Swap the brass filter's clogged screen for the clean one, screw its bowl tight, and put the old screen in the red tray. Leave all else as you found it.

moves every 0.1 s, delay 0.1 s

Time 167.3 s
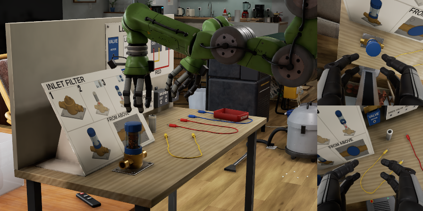C512 R516574668451584524557510582051t518466646i518534647m482534647r482467647e617546632 L484574609501600500537500593052t518534647i518466647m482466647r482534647e548524567

R496499503511484498500 L495499504500517501500
R499498501506492499500 L498498501500508501500
hold
hold
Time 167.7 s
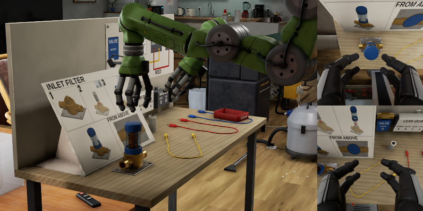C512 R515574670450583525544499590051t518466646i518534647m482534647r482467647e617546632 L482574610500600499552501586052t518534647i518466647m482466647r482534647e546524569

hold
hold
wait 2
R502498499
hold
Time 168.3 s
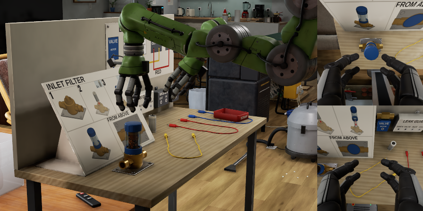C512 R515574670450583525544499590051t518466646i518534647m482534647r482467647e617546632 L482574610500600499551501586052t518534647i518466647m482466647r482534647e546524568

hold
hold
L501501500500503500500
L501504501500506500500
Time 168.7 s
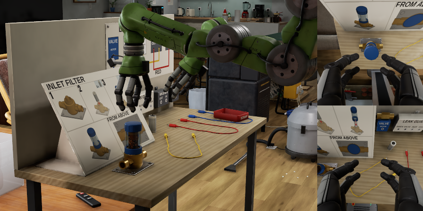C512 R515574669449583525544499590051t518466646i518534647m482534647r482467647e617546632 L482574610500600499553501585052t518534647i518466647m482466647r482534647e546524569

L500508501501509500500
L500510502501513500500
L499511502500516500500
L499512502500517500500
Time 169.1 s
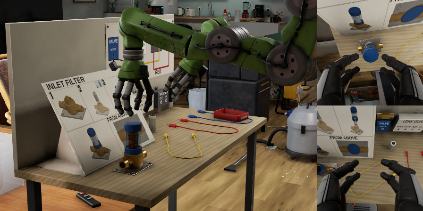C512 R515574669449583525544499590051t518466646i518534647m482534647r482467647e617546632 L482578611500600500567500575052t518534647i518466647m482466647r482534647e546525569

Re499499500 L500513501501517500500e498511501
L500513501501517501500e499512501
R501500500e499499500 L501513501500517501500e499509501
Re498501501 L501512500500517500500e499502501
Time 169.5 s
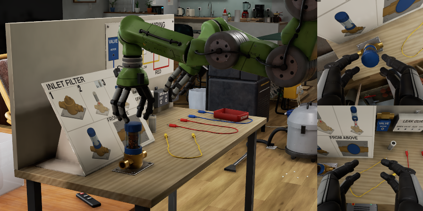C512 R515574670449582525544499590051t518466646i518534647m482534647r482467647e617546632 L481584612500600500583500556052t518534647i518466647m482466647r482534647e546529569

L501513499500516500500
L501512499500514500500
L501509500500511500500
L501505500501508500500
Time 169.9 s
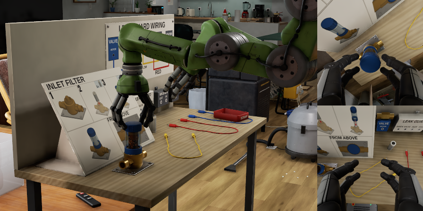C512 R515574670450583525544499590051t518466646i518534647m482534647r482467647e617546632 L481589612500600500592500539052t518534647i518466647m482466647r482534647e546530569

hold
hold
L501499499
hold
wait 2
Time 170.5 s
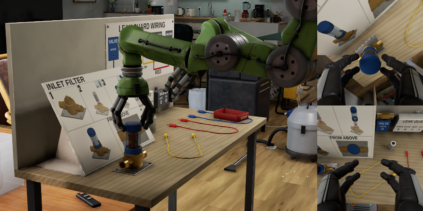C512 R515574670450583525544499590051t518466646i518534647m482534647r482467647e617546632 L481590612500600501594499534052t518534647i518466647m482466647r482534647e546530569

hold
L502499499
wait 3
Lt500494500i500505500m500505500r500495500
Lt500488500i500511500m500511500r500489500
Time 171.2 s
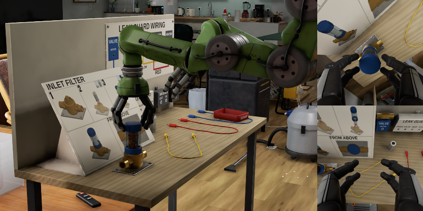C512 R515574670449583525544499590051t518466646i518534647m482534647r482467647e617546632 L481590612500600501594499534050t518533647i518467647m482467647r482533647e546530569

Lt500487500i500512500m500512500r500488500
Lt500497499i500503499m500503499r500497499
Lt500491496i500513496m500512496r500488496
Lt500483493i500524491m500524491r500477491
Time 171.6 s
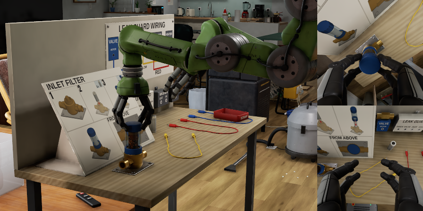C512 R515574670449583525544499590051t518466646i518534647m482534647r482467647e617546632 L481590612500600501594499534034t518524646i518474646m482475646r482524646e546530569

Li500523492m500522492r500479493
Lt500485495m500521493r500481494
L501498500500492501500t500483494i500524491m500523491r500478492
L501498500499476501500t500481492i500527489m500527489r500475490
L501498500499460500500t500478491i500530487m500530487r500472488
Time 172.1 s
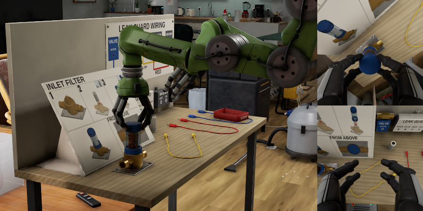C512 R515574670450583525544499590051t518466646i518534647m482534647r482467647e617546632 L481590612500600500593500538031t519523646i518476646m482476646r482523645e546531569

L501498500500449500500
L500498499500444501500
L500498499500443501500
L500498500500443500500
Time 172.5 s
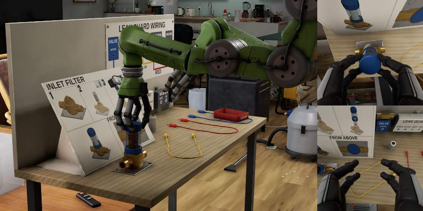C512 R515574670450583525544499590051t518466646i518534647m482534647r482467647e617546632 L481590612500600500549500587030t519523646i518476646m482477646r482522645e546534569

L500498499500443500500
L500498499500442500500
L500498499499442500500
L500498499499443500500
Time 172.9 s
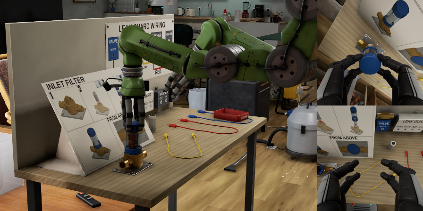C512 R515574670450583525544499590051t518466646i518534647m482534647r482467647e617546632 L481590612500600500459500591030t519523646i518476646m482477646r482522645e545539570

L500498499499443500500
L501498499500443500500
L501498499500443500500
L501498499500443500500
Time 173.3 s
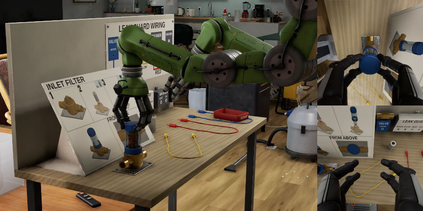C512 R515574670449583525544499590051t518466646i518534647m482534647r482467647e617546632 L481590612500600500405500533030t519523646i518476646m482477646r482522645e544543570

L501498499499443500500
L501498499500443500500
L501498499500442500500
L501498499500442500500
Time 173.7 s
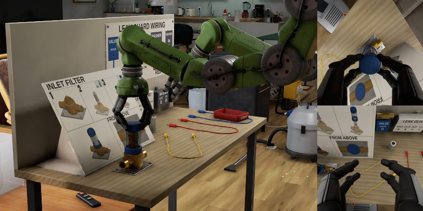C512 R515574670449583525544499590051t518466646i518534647m482534647r482467647e617546632 L481590612500600500412500452030t519522646i518476646m482477646r482522645e544546570

L501498500500443500500
L501498500500443500500
L501498500500443500500
L501498500500443500500
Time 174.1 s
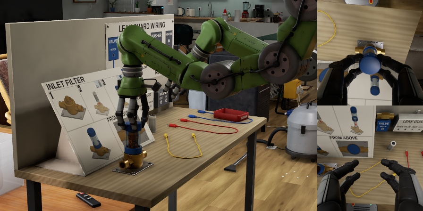C512 R515574670449583525544499590051t518466646i518534647m482534647r482467647e617546632 L481590612500600500466500406030t519523646i518476646m482477646r482522645e543549571

L501498500500443500500
L501498500501443500500
L501498500501443500500
L501498500500443500500t499479492i501530487m501529488r501472488
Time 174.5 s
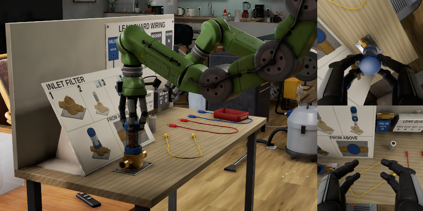C512 R515574669449583525544499590051t518466646i518534647m482534647r482467647e617546632 L481590612500600500555500417030t519523646i518476646m482477646r482522645e542552571

L501498500500443500500e498499501
L501498500500443500500i501530487m501529487r501472488
L501498500500443500500t499479492i501530487m501529487r501472488
L501498500500447501500i501530487m501529488r501472488
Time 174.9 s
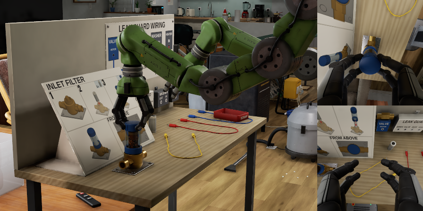C512 R515574670449582525544499590051t518466646i518534647m482534647r482467647e617546632 L481590612500600500597500474030t519523646i518477646m482477646r482522645e542552571

L500498500500453501500i501530487m501529488r501472488
L500498500500467500500i501530487m501529488r501472489
L500498500500484500500i501529487m501529487r501472488
Li501530487m501529487r501472488
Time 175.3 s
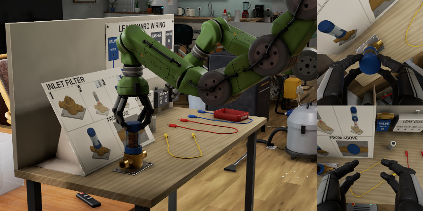C512 R515574670449582525544499590051t518466646i518534647m482534647r482467647e617546632 L481590612500600500591500541030t519523646i518477646m482477646r482523646e542553572

Li501529487m501529488r501472488
Li501529487m501529488r501472488
L501499500500500500500i501529487m501529488r501472488
Li501529487m502529487r502472488
Li502530487m502529487r502472488
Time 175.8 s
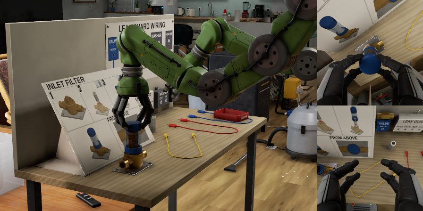C512 R515574670449583525544499590051t518466646i518534647m482534647r482467647e617546632 L481590612500600500590500543030t519523646i518477646m482477646r482523645e542554572

Li502529487m502529487r502472488
Lt499487496i501519494m501518494r501483494
L501498500500502501500t500498499i500503499m500503499r500497499
L500498500t500501500i500499500m500499500r500501500
L501498500500503500500t500501500i500499500m500499500r500501500
Lt500501500i500499500m500498500r500501500
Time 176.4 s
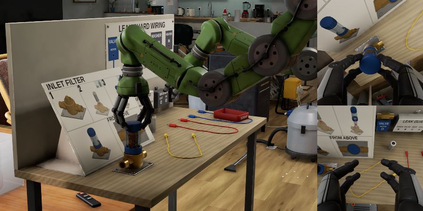C512 R515574670449583525544499590051t518466646i518534647m482534647r482467647e617546632 L481590612500600500591500542034t519525646i518475646m482476646r482525646e542554572

L501499500500502500500t500502500i500498500m500498500r500501500
L501499500500508501500t500505500i500495500m500495500r500505500
L502499500500522500500t500505500m500494500r500506500
L502499500500536500500i500496500m500496500r500506500
